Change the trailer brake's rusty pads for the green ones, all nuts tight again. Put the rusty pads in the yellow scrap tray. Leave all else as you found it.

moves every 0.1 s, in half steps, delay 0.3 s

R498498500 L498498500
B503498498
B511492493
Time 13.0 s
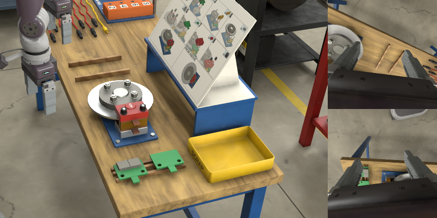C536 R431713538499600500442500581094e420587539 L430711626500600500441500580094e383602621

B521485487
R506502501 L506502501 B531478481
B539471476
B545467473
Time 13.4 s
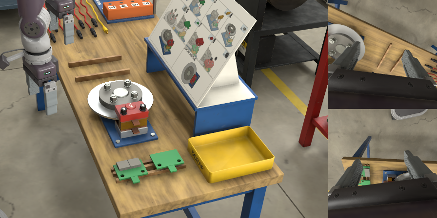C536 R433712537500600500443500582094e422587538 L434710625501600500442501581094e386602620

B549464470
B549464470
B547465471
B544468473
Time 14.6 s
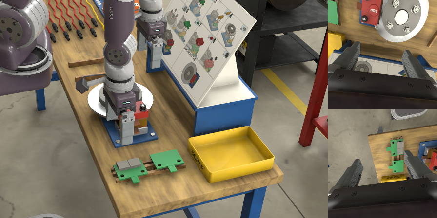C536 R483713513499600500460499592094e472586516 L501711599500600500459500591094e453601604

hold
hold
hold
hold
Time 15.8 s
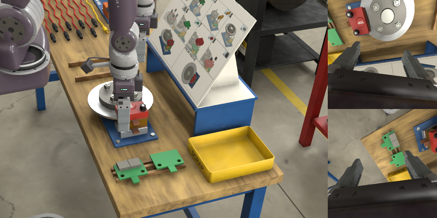C536 R486710526499600500500500600094e473585525 L494709605500600500507500600094e450598607

R518480602504590501500e484498554 L448482541502604502500
R518478600504588499500 L448482541502602502500
R518478600502588498500 L448482541502604500500
R516478597502588500460 L446482541502604500500
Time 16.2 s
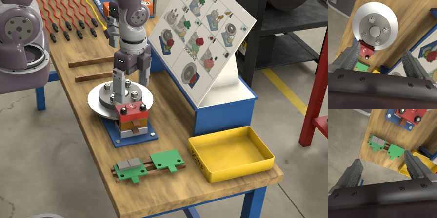C536 R490706548500600499563501577094e469583540 L482704615501600499577500564094e443590613

R515480591504582501460 L446482541500602502500
R513482581504572499460 L448482541500602502460
R510486558502552498468 L452482540502598500460
R505492535502532500500 L457484534502588500460
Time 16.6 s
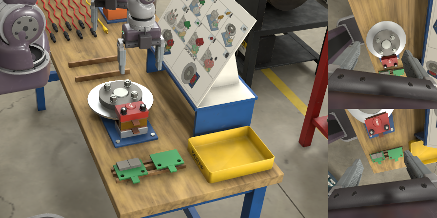C536 R495702569500600499598500521077e466583550 L471701624501600500599499489094e435584618

R502496516502516500500 L466488523502564500478
L478492513502538500500
L489496505500518502500
hold
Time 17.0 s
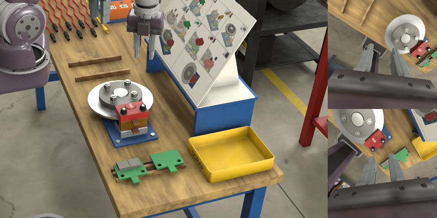C536 R497700580500600499599500487029e465585556 L462698631501600500573499432040e428580622

L500498500
L500498500502500500500
hold
hold
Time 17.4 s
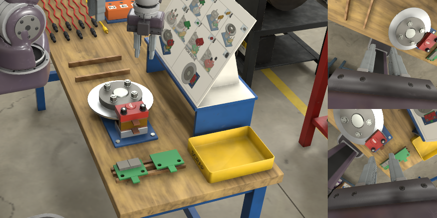C536 R497699580500600500599500485029e465585556 L459697633500600499560499420032e426579623

hold
hold
R498496498 L496498497
hold
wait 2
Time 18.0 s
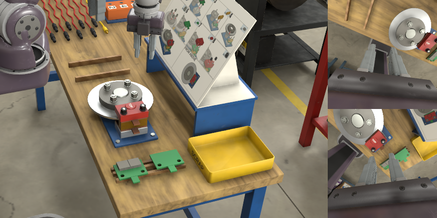C536 R497699580500600500599500485029e465585556 L459697633500600500560500420032e426579623

R498502500 L498500500
R498512500e500512500 L498510500e502512502
R498526498e500528500 L498526500e502526502
R498538498e500538500 L498540498e504538503
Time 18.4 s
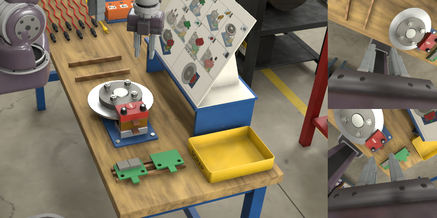C536 R497699580500600500599500485029e465585556 L459697633500600500560500420032e426579623

R498548500e506544503 L498548498e508546503
R498546500e505544505 L498546500e506544503
R498540498e502540500 L498540500e502540502
R498536498e500538500 L498536500e500538500
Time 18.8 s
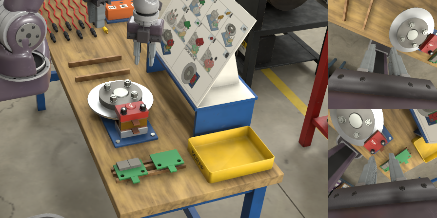C536 R497706580500600500599500485029e465590556 L459704633500600500560500420032e427584623

R498532500e498536500 L498532498e498536500
R498534500e498536500 L498534498e498536500
R498538500e500540500 L498538500e502538502
R498536500e500538500 L498536500e500538502
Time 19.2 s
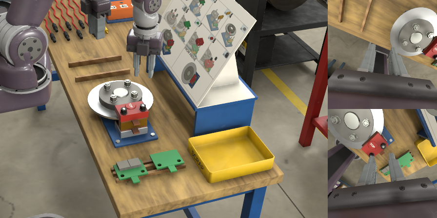C536 R497716580500600500599500485029e466600557 L459713633500600500560500420032e428593623

R498536498e500536500 L498536500e500538500
R496538497e500538500 L498536498e500538500
R498532500e498536498 L500532498e496536499
R500520500e493528495 L498522500e490530499
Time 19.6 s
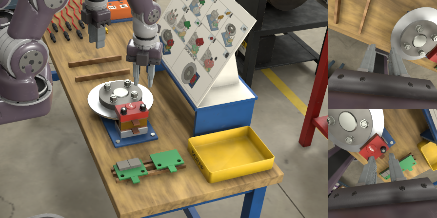C536 R497723580500600500599500485029e466608557 L459721633500600500560500420032e427602623

hold
hold
hold
R498502498
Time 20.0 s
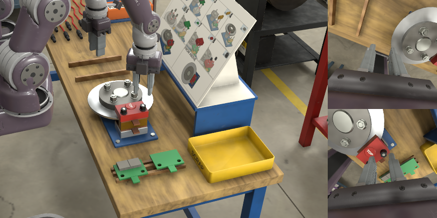C536 R497731580500600500599500485029e465616556 L459728633500600500560500420032e426609623

hold
R498502498
R499510496500502500500
R499522494500504500500
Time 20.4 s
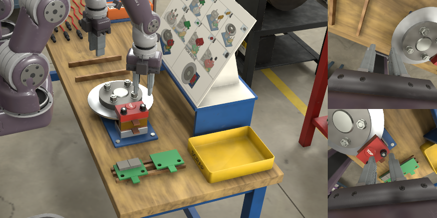C536 R497730580500600500599500485029e465616556 L459728633500600500560500420032e426610623

R499540492502506500500
R501552490502506498500
R501544494500504498500
R498528498
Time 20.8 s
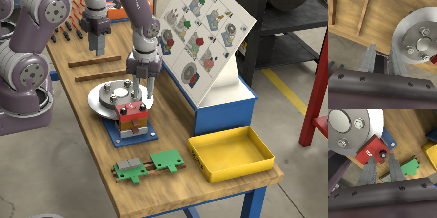C536 R497734579500600500599500483029e467618557 L459728633500600500560500420032e426610623

R498512500
R498504500 L498498498
hold
hold
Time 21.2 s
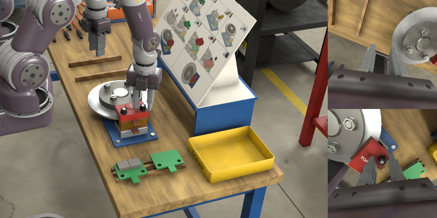C536 R498743578500600500598500481029e471623559 L459728633500600500560500420032e426610623

R498500498500500500470
hold
hold
hold
hold
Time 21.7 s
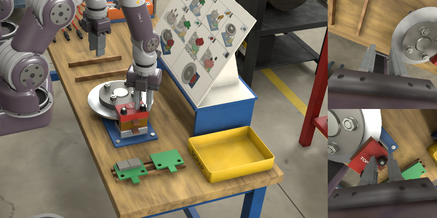C536 R498743578500600500598500481017e471624560 L459728633500600500560500420032e426610623

hold
R498500500500454500500
R498500500500410500500
R498500498500396500500
R498500498500394500500
R498500498500394500500
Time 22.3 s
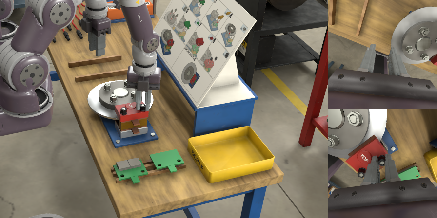C536 R498743578500600500600500505016e471624560 L459728633500600500560500420032e426610623

R498500498500394500500
R498500498500394498500
R498500500500394498500
R498500500498392498500
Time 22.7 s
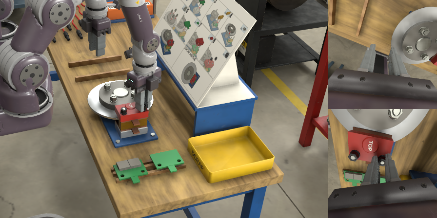C536 R498743578500600500565500576016e471624559 L459728633500600500560500420032e426610623

R498500500498396498500
R500498500500394500500
R498498500500394500500
R498498500500394500500
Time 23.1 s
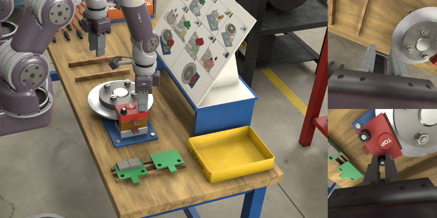C536 R498743578500600500499500600016e471624559 L459728633500600500560500420032e426610623

R498498500500396500500
R498498500500394498500
R498498500500394498500
R498498500498394498500
